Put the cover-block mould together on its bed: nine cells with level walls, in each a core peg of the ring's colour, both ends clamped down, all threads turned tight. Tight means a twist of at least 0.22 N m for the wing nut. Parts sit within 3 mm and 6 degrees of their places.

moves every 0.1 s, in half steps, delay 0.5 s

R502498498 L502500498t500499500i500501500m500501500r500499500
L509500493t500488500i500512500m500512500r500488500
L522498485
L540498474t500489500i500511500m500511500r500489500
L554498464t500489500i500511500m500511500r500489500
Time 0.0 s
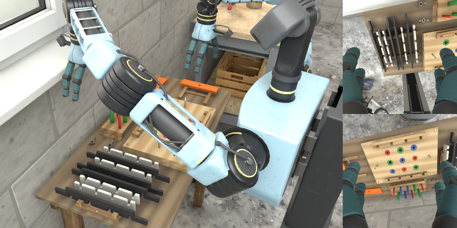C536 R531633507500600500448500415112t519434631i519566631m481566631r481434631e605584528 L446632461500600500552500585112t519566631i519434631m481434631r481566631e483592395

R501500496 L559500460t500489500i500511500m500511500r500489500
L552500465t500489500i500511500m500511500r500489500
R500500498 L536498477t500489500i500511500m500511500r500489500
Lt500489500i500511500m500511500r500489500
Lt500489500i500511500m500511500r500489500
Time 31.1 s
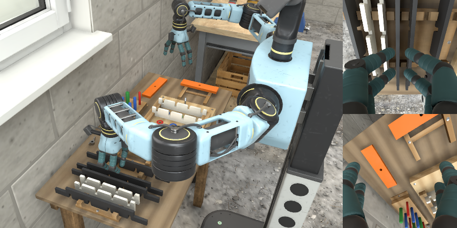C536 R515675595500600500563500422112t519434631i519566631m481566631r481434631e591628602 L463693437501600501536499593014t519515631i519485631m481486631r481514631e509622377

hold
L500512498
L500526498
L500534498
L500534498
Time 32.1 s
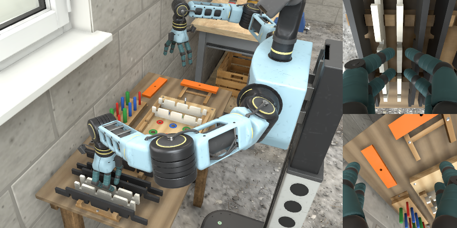C536 R514675595500600500563500422112t519434631i519566631m481566631r481434631e591628602 L460705434500600500536500593014t519515631i519485631m481486631r481514631e508625378

hold
Lt500496500i500504500m500505500r500496500
hold
hold
Lt500496500i500504500m500505500r500496500
Li500504501m500500499r500501501
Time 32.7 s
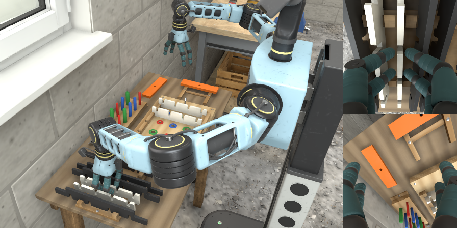C536 R515675595500600500563500422112t519434631i519566631m481566631r481434631e591628602 L461707434500600500536500593014t519515631i519485631m481486631r481514631e507625379

Lt500501500i500499500m500501499r500499500
Lt500496498i500508497m500510496r500491497
Lt500490495i500516492m500518492r500483492
Lt500486493i500522488m500523488r500478488
Li500520489m500521489
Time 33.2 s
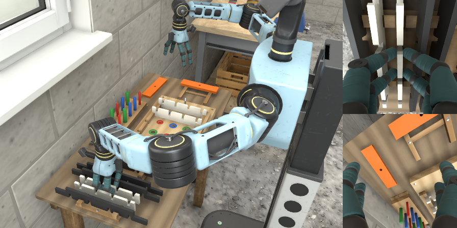C536 R515675595500600500563500422112t519434631i519566631m481566631r481434631e591628602 L461707434500600500536500593005t519511631i519489631m481490632r481511631e507625379

L502486500
L502466500
L502436500
L502408500
L512398514500500498500
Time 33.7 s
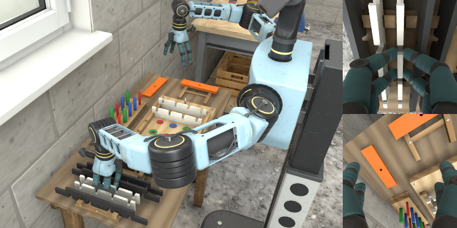C536 R514675595500600500563500422112t519434631i519566631m481566631r481434631e591628602 L460707434500600500536500593002t519509630i519491630m481491631r481510631e507625379

L530410541
L550436572499500496500
L566464597
L574484610
L580496615498500498500e457472568
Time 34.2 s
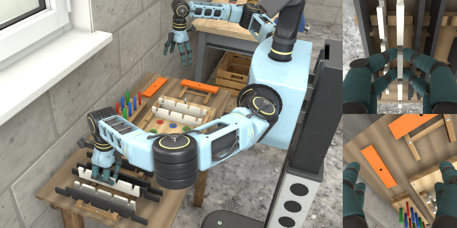C536 R515675595500600500563500422112t519434631i519566631m481566631r481434631e591628602 L461694434499600500536500593002t519509630i519491630m481491631r481510631e510623377

L581498618499500496500
L581500618
L581500618
L581500618501500496500
L581500620e467486610
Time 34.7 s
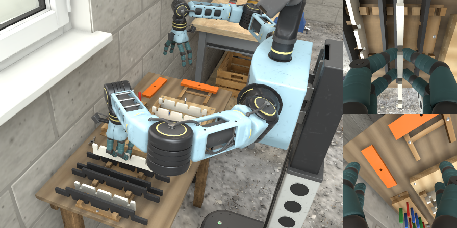C536 R514675595500600500563500422112t519434631i519566631m481566631r481434631e590628602 L473686453501600499536500593002t519509630i519491630m481491631r481510631e504618385

L581500620e474486615
L581500620e483488623
L581500618501500496500e491494624
L576508611e498502621
L570522600
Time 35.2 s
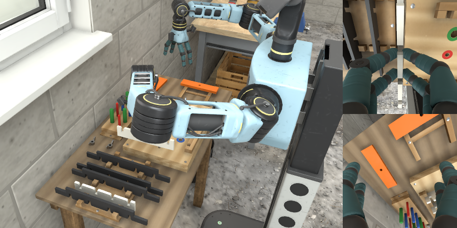C536 R514675595500600500563500422112t519434631i519566631m481566631r481434631e591628602 L489686478503600498536501593002t519509630i519491630m481491631r481510631e495613405

L553536575
L532546545
L515544519
L505528505
hold
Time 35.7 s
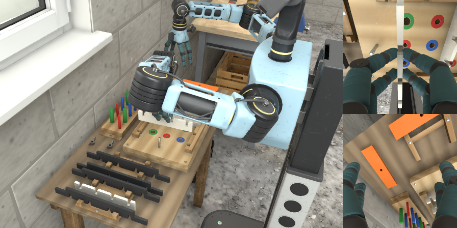C536 R515675595500600500563500422112t519434631i519566631m481566631r481434631e591628602 L505687502505600497536501593002t519509630i519491630m481491631r481510631e493612430

hold
hold
hold
L501502496
L499506496500500498500
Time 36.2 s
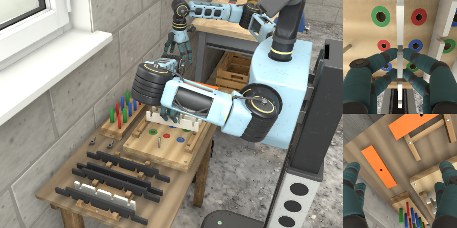C536 R514675595500600500563500422112t519434631i519566631m481566631r481434631e591628602 L509694508505600498536500593002t519509630i519491630m481491631r481510631e493616437

L497510495
L496510497
L496510497
L496508499
L494506501
L494504501502502500500
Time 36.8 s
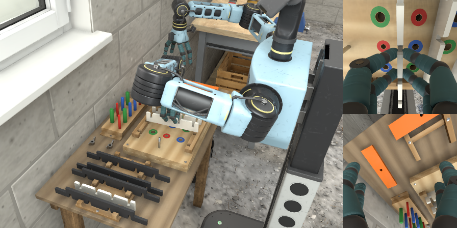C536 R515675595500600500563500422112t519434631i519566631m481566631r481434631e591628602 L509695508505600498536500593002t519509630i519491630m481491631r481510631e493617437

L494504501502502502500
L498506500503500507500
L500506498503500509500t500489495i500520489r500479488
L500510498505500509500
L501512496503500507500
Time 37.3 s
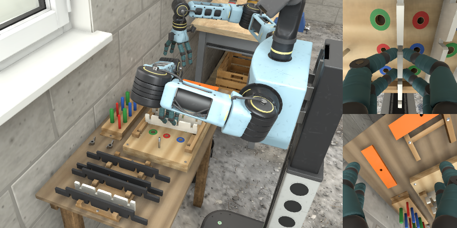C536 R515675595500600500563500422112t519434631i519566631m481566631r481434631e591628602 L508697508506600498536500593002t519509630i519491630m481491631r481510631e493618437

L503514496
L503514496
hold
hold
hold
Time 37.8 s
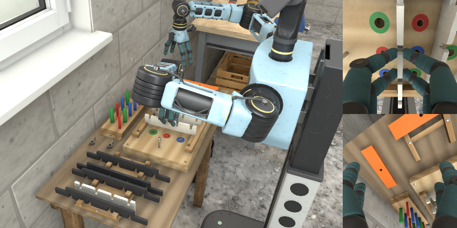C536 R515675595500600500563500422112t519434631i519566631m481566631r481434631e590628602 L508699508502600499537500593002t518509630i519491630m481491631r481510630e493618438

Lt500492497i500513493m500514494r500486493
Lt500498500i500503499m500503499r500497499
Lt500502500i500498500m500498500r500502500
Lt500503500i500497500m500497500r500503500
L500502498
hold
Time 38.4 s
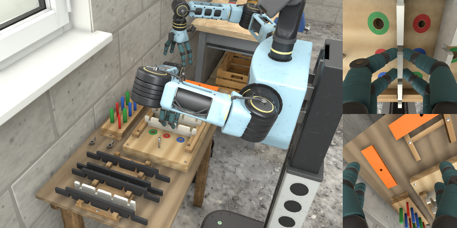C536 R515675595500600500563500422112t519434631i519566631m481566631r481434631e591628602 L508701508501600500536500593004t518510630i519490630m481491631r481511631e493618438

Lt500499500i500499500m500498500
Lt500501500i500498500m500498500r500501500
L502492498m500498500
L502472498m500498500r500501500
L498454490
L484442469t500501500
L468446445t500501501i500499501r500501500
L450462416e498476409
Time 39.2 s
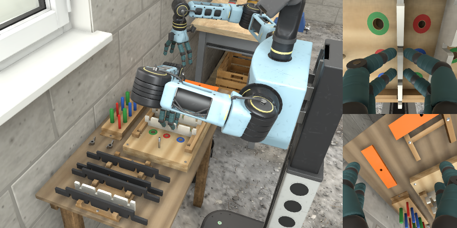C536 R515675595500600500563500422112t519434631i519566631m481566631r481434631e591628602 L508701508501600500537500593010t518513630i519487630m481487631r481513631e493618438

L437482395
L431494384
L429498380
L430500378
L430502378
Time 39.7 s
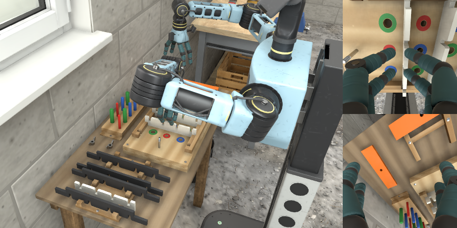C536 R515675595500600500563500422112t519434631i519566631m481566631r481434631e591628602 L504692503500600500536500593013t518515631i519486631m481485631r481514631e493613428

L430502378e532516396
L428502378e539512403
L428500378
L428500378
L427502380
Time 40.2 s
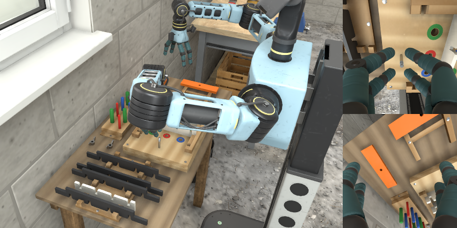C536 R515675595500600500563500422112t519434631i519566631m481566631r481434631e591628602 L490690479501600501536499593013t518515631i519485631m481485631r481515631e496614403

L428502378
L428502378
L431506382498498502500
L440526400e522514473
L455544422
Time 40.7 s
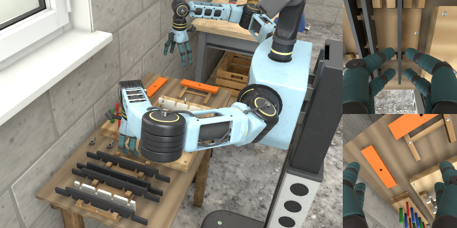C536 R515675595500600500563500422112t519434631i519566631m481566631r481434631e591628602 L475690454501600501536499593013t518515631i519485631m481485631r481515631e505618384

L475554454
L489550476
L497532491
hold
hold
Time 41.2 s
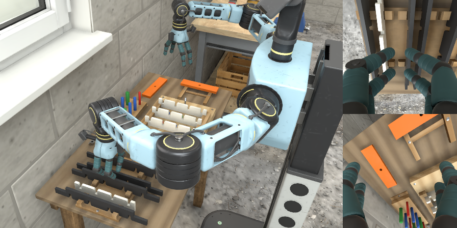C536 R515675595500600500563500422112t519434631i519566631m481566631r481434631e591628602 L461693431501600501536499593013t518515631i519485631m481485631r481515631e511623375

hold
L502512498
L502526498
L502536498e493516505
L502534498
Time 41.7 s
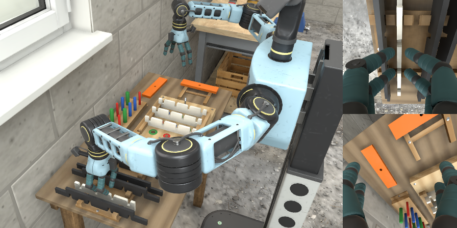C536 R514675595500600500563500422112t519434631i519566631m481566631r481434631e591628602 L458700427500600500536500593013t518515631i519485631m481485631r481515631e511624375

L502524498
hold
hold
hold
Lt500495500i500506500m500505500r500496500
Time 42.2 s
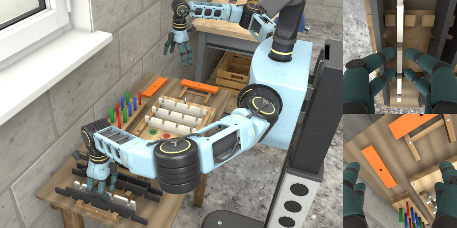C536 R514675595500600500563500422112t519434631i519566631m481566631r481434631e591628602 L458706427501600500536500593013t518515631i519485631m481485631r481515631e510626376

hold
Lt500495500
Lt500497500i500503500m500505500r500496500
Lt500500499i500501499m500501500r500496500
Lt500498499i500504499m500502499r500499500
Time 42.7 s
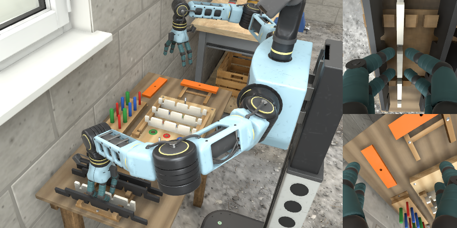C536 R515675595500600500563500422112t519434631i519566631m481566631r481434631e591628602 L458707427500600500536500593012t518514631i519486631m481486631r481514631e510627376

Lt500492497i500512495m500510496r500492496
Lt500486495i500520491m500518491r500484492
L502496500t500484492i500524487m500523488r500479488
L502478500
L502456500m500521488r500480489
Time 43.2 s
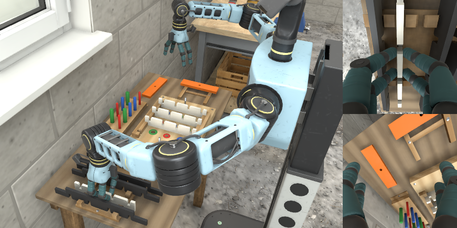C536 R515675595500600500563500422112t519434631i519566631m481566631r481434631e591628602 L458707427500600500536500593006t518511631i519489632m481489632r481511631e510627376

L502428500
L506410503t500486493r500481490
L517404519
L530414539
L548440568498500498500
L563470589e473476532
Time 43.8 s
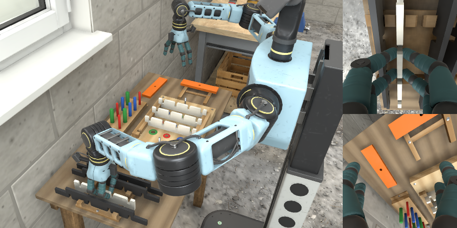C536 R514675595500600500563500422112t519434631i519566631m481566631r481434631e591628602 L458703427500600500536500593002t518509631i519491631m481491631r481509630e511626375

L573488602499500496500
L577498607
L579500607501500496500
L579500607501500496500
L579500607e456478576
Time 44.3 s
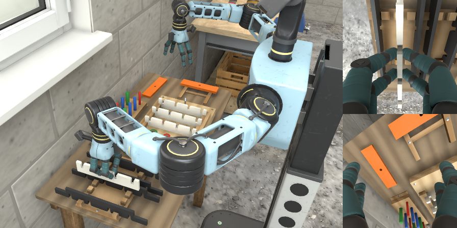C536 R515675595500600500563500422112t519434631i519566631m481566631r481434631e590628602 L463686434500600500536500593002t518509631i519491631m481491631r481509630e510622376

L578500609501500496500e457476584
L578500609e460476593
L578500609501500496500
L577500607
L575502605501500496500
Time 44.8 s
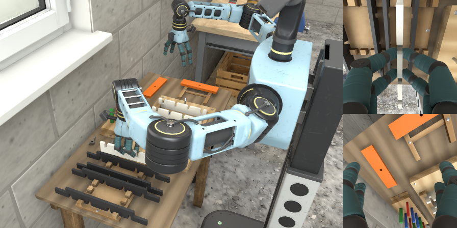C536 R515675595500600500563500422112t519434631i519566631m481566631r481434631e591628602 L479686456502600499536500593002t518509631i519491631m481491631r481509630e502618388

L567518593
L555532577
L537544550
L520546525
L509534507
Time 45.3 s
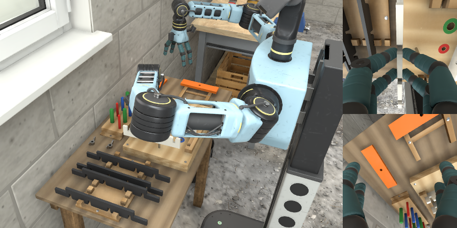C536 R515675595500600500563500422112t519434631i519566631m481566631r481434631e591628602 L494686479504600498536501593002t518509631i519491631m481491631r481509630e494614408

hold
hold
hold
L500500498
hold
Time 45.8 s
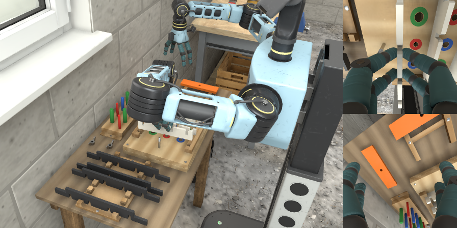C536 R515675595500600500563500422112t519434631i519566631m481566631r481434631e591628602 L503693492505600497536501593002t518509631i519491631m481491631r481509630e492617420

hold
hold
hold
L501500496
hold
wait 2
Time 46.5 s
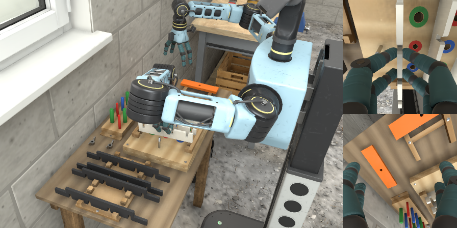C536 R515675595500600500563500422112t519434631i519566631m481566631r481434631e591628602 L503695492505600498536500593002t518509631i519491631m481491631r481509630e492617420

hold
L500502498500502500500
L500506498
L498510498
L498510498
L496508499
L494506501
L494504501
L494504501502500502500
L498506500503500505500
